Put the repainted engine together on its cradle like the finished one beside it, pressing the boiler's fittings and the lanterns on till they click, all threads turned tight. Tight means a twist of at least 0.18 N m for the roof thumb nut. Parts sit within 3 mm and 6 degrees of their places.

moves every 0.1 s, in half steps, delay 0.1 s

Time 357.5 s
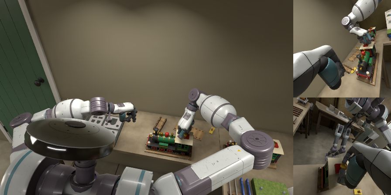C540 R559737447501600499417500444010t524536633i526579635m509555579e609664363 L481721462533594510422534447000t530445600i526441653m508446593e331712441

R503500503502600499500
R503500503502592499500e525516407
R503500501503584501500
R503502501503576501500e516510417
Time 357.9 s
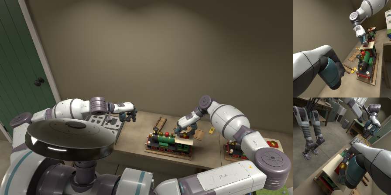C540 R560737447501600499400501507010t524536633i526579635m509555579e614667345 L481721462533594510422534447000t530445600i526441653m508446593e332712441

R503502501503570501500
R503500501502564499500
R504502499502560499500
R503502501502558499500
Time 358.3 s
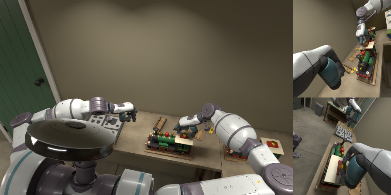C540 R560737447500600499414501551010t524536633i526579635m509555579e617669332 L481721462533594510422534447000t530445600i526441653m508446593e332712441

R502502499502558499500
R502502499502558499500
R502502499502556499500
R502500499500556500500
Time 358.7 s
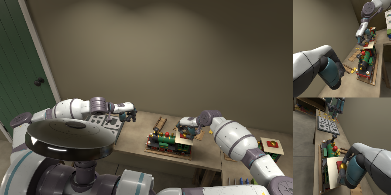C540 R560737447500600500441500581010t524536633i526578635m509555579e617672323 L481721462533594510422534447000t530445600i526441653m508446593e332712441

R502500499500556500500
R503502501500556500500
R500502500499554498500
R502502499499554498500
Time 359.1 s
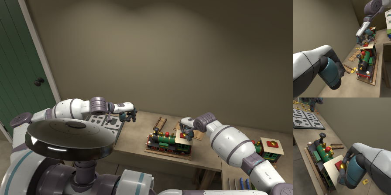C540 R560737446500600500477500597010t524536633i526578635m509555579e617674319 L481721462533594510422534447000t530445600i526441653m508446593e332712441

R502500499499554498500
R502500499500556500500
R500502500500556500500
R500502500499558498500e497480537
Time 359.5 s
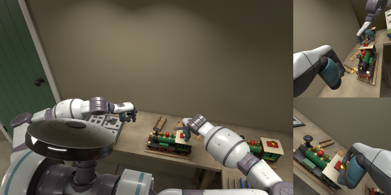C540 R561737446499600500515500599010t524536633i526578635m509555579e617673322 L481721462533594510422534447000t530445600i526441653m508446593e332712441

R500502500499560498500
R500502500499564498500
R500500500499566498500
R499502498497574499500e489464585
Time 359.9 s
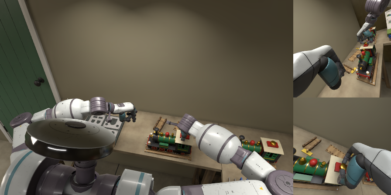C540 R561737446500600501556499583010t524536633i526578635m509555579e616669332 L481721462533594510422534447000t530445600i526441653m508446593e332712441

R499502498497580499500
R499500498497574497500
R499500498497562497500e480476582
R499500498497540499500
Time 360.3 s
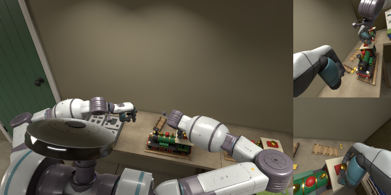C540 R560737446500600501589499545010t523536633i526578635m509555579e613663350 L481721462533594510422533447000t530445600i526441653m508446593e332712441

R500500500497520499500
hold
R500500500498500501500
hold
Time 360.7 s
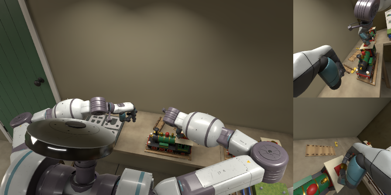C540 R560737446501600500593499537010t523536633i526578635m509555579e612662353 L481721462533594510422534447000t530445600i526441653m508446593e332712441

Ri502488493m500501499
R500500500500508500500t503514495i503486492
R499500498500518500500i503485492
R499500498500524500500
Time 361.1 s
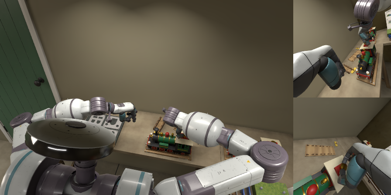C540 R560737446501600500595499533010t523536633i527578635m509556578e612662355 L481721462533594510422534447000t530445600i526441653m508446593e332712441

R500500500500526500500
R500500500498526501500e488488530
R499500498498526501500
R497500499498526501500
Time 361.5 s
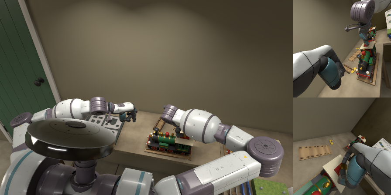C540 R560737445500600500599500515010t523536633i527578635m509556578e610661360 L481721462533594510422533447000t530445600i526441653m508446593e332712441

R498500501500526500500
R500500500500526500500
R500500500500526500500
R498500501498520501500
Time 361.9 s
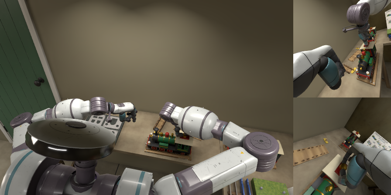C540 R560737445500600501600500497010t522536633i527578635m509556578e608661365 L481721462533594510422534447000t530445600i526441653m508446593e332712441

hold
R500500500
hold
Rt506515495
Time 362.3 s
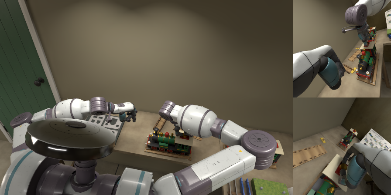C540 R560737445500600500600500494010t522536633i527578635m509556578e608661366 L481721462533594510422534447000t530445600i526441653m508446593e332712441

Rt506515494
R500500500500506500500t507520492i503481489
R500500500500514500500i503480489
R501500502500518500500t506522491i503479488
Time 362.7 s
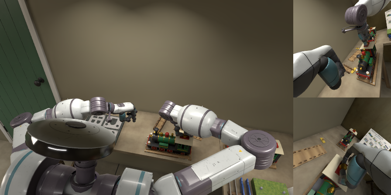C540 R560737445500600500599500490010t523537633i529578635m509556578e607661367 L481721462533594510422534447000t530445600i526441653m508446593e332712441

R501500504500520500500e493494515
R501502502499520503500
R501502502499518503500e490486514
R501502502498514501500
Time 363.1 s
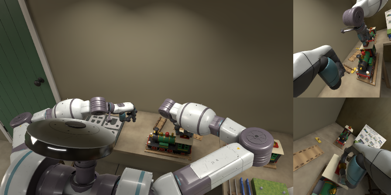C540 R560737445500600500597500477009t523537633i534577635m509556578e606659369 L481721462533594510422534447000t530445600i526441653m508446593e332712441

Rt507521490i497479487
hold
hold
Ri504479488
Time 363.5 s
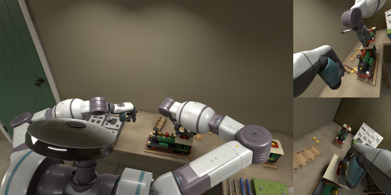C540 R560737446500600500597500475010t523537633i526578636m509556578e605659371 L481721462533594510422534447000t530445600i526441653m508446593e332712441

hold
R500500500500496500500
R501500502500488500500t506520492i504481490
R501500502501488502500t502509497i501491496
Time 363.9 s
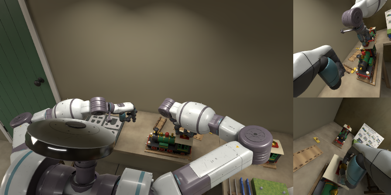C540 R560737445501600500598499479010t525537633i527578636m509556578e606659370 L481721462533594510422534447000t530445600i526441653m508446593e332712441

Rt498500500i499500500
Rt498499500
Rt499499500i500501500
Ri500501500
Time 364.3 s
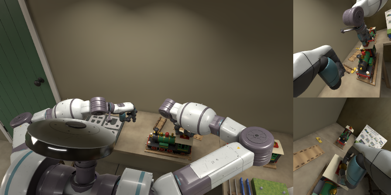C540 R560737446500600500598500481012t524535634i526580636m509556578e606659369 L481721462533594510422534447000t530445600i526441653m508446593e332712441

Rt500498500i500502500
Rt499495500i499505500m500499502
Rt499494499i499506499m500499507
Rt500498500
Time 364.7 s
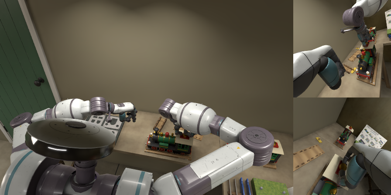C540 R560737446500600500598500481019t523530633i525584635m509555581e606659369 L481721462533594510422534447000t530445600i526441653m508446593e332712441

Rt501501500m500500507
R500496500i500499500m500500507
R502488499m500500507
R500476500t500501500
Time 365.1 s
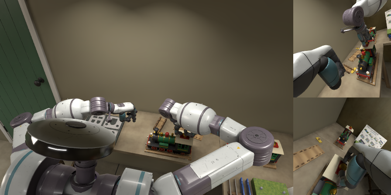C540 R560736446500600500598500481018t524531633i525585635m509554591e606659368 L481721462533594510422534447000t530445600i526441653m508446593e332712441

R500470500e500482494
R500470500e498476494
R500476500e495474498
R500486500
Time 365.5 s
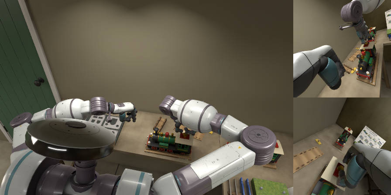C540 R560731445500600500598500481018t524532633i525585635m509555592e606655367 L481721462533594510422534447000t530445600i526441653m508446593e332712441

hold
hold
hold
R502476499500496500500 L507484497
R507450497500492500500 L519470495
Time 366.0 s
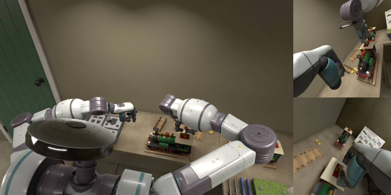C540 R560730446500600500598500481018t524532633i525585635m509555593e606654367 L481721462533594510422533447000t530445600i526441653m508446593e332712442

R531422492500486500500e513476450 L553470488
R561414486500480500500 L589484481
R595424479500472500500 L617494475
R619450475500468500500 L627500474
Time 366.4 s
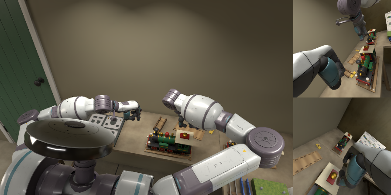C540 R568714444500600500600500493018t524532633i525585635m509555593e610652352 L493716460534594510422534447000t530445600i526441653m508446593e349713450

R632474471500466500500e537552366 L629504473e635512541
R636488470502464499500 L619512474e626510529
R634496469502464499500 L588544479e590528511
R635500468502464499500 L557574487e548550492
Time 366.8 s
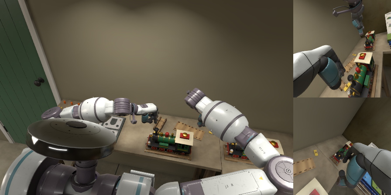C540 R595709438500600499598501518018t524532633i525585635m509555593e616663326 L518718455533594510422533447000t530445600i526441653m508446593e374716457

R634502471502464499500 L524582495e513554482
R634502471504466499500 L506566500e496542482
R634508469504470499500 L498544501
R626512472504474499500 L500522500
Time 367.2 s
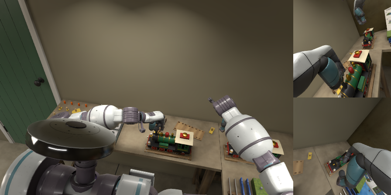C540 R622709432499600500591501541018t524532633i525585635m509555593e616677307 L523733454533594510422533447000t530445600i526441653m508446593e375725454

R600522477502480499500 L500510500
R565526486502488499500 L500512500
R532520494501494497500 L498514501
L499514503
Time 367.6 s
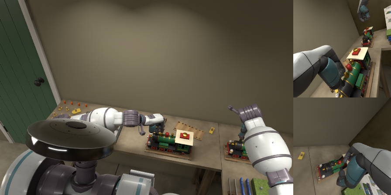C540 R640713427499600500585501552018t524532633i525585635m509555593e615682300 L524735453534594510422534447000t530445600i526441653m508446593e375726453

L499518503
L499522503
L501526502i500501500
L501532502
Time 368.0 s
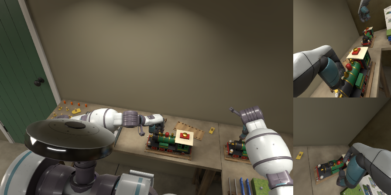C540 R640713427500600500585499552018t524532633i525585635m509555593e615682300 L523736453535593511422535448000t530445600i526440654m508446593e375727452

Li500501500
hold
hold
hold
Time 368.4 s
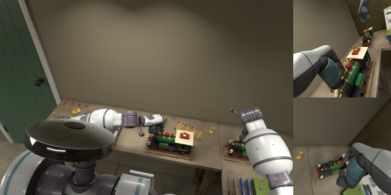C540 R640713427500600501585499552018t524532633i525585635m509555593e615682300 L523736453535593511422535448000t530445600i526440654m508446593e374728452

Li500502499
hold
R504502505
R505504507 Li500499500
hold
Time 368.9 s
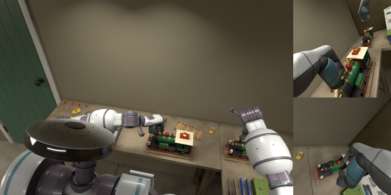C540 R640713427500600501585499552018t524532633i525585635m509555593e615682300 L523736453535593511422535448000t530445600i526440653m508446593e374728452

Li500498501
Li501504499
Li500498501
L501520504i500501499
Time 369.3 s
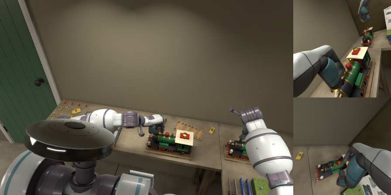C540 R640713428500600501585499552018t524532633i525585635m509555593e615682300 L523736453535593511422535448000t530445600i526439654m508446593e374728452

L501510504i500501499
L501498504i500501500
L503484503i501505498
L515472499501510502500i501506498e512470515
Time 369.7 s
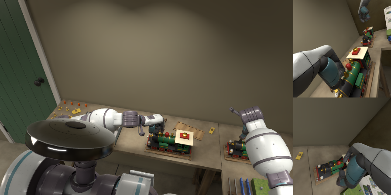C540 R641714428500600500585500552018t524532633i525585635m509555593e615682300 L523735454534594510422534447000t530445600i526440654m508446593e375727453

L530464495501520502500i500504499e520458520
L540480493500524500500i499498501e523468515
L540508493499522498500i499496502
L526520496499514498500
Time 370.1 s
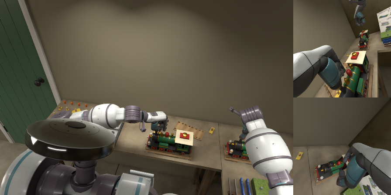C540 R641713428500600500585499552018t524532633i525585635m509555593e615682300 L529731452534594506416533458000t530445600i526442653m508446593e380721456

L510516498
L500510500500502500500
L498512501i500501500
L500514500
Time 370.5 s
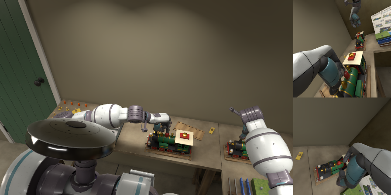C540 R641713428500600500585499552018t524532633i525585635m509555593e615682300 L532734452535594505414534462000t530445600i526440654m508446593e380722455

L500516500i500501500
L500516500
L500520500
L501526502
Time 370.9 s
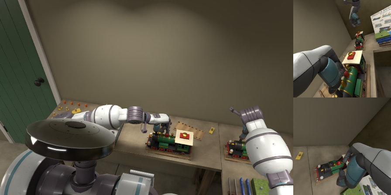C540 R641713428500600500585499552018t524532633i525585635m509555593e615682300 L532735452535593505414534462000t530445600i526439654m508446593e380723455

L501528502i500502499
L501530502
Li501503499
Li501505498
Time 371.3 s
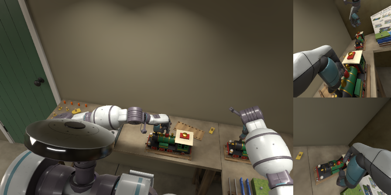C540 R640713428500600501585499552018t524532633i525585635m509555593e615682300 L532735452536593505414535462000t530445600i526438654m508446593e379724454

Li501506498
L503528501i501506498
L502520499
L500510500i501505499
L500498500
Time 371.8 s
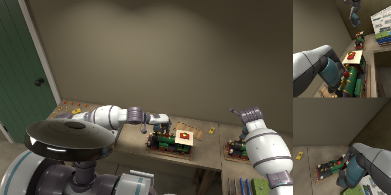C540 R640713428500600500585499552018t524532633i525585635m509555593e615682300 L532735452536593505414535462000t530445600i526440654m508446593e380724455

L502486499e505482509
L514474497i500503499
L529464493i500501500
L537482490i500499500
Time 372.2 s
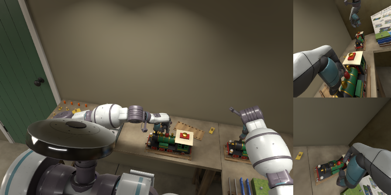C540 R641713428500600500585499552018t524532633i525585635m509555593e615682300 L533731452535594505414534462000t529446600i526441653m508446593e383720457

L538508492i500499500
L524520495
L510514498i499499500
L500510500
